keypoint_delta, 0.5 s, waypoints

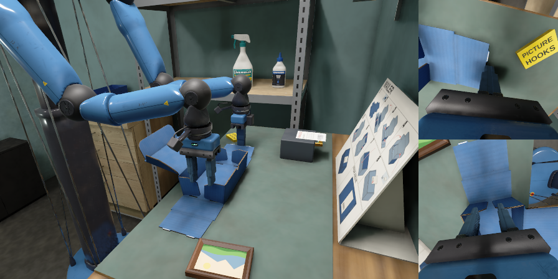R -37 358 583, 1 100 -2, -91 2 41, 41. L 104 403 905, 0 100 0, 41 0 91, 0. Base. Camera 1320, -2 39 92, 100 5 0

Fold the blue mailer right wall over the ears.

R503510497501502502492500505 L496487483480500454477489447 B500500499
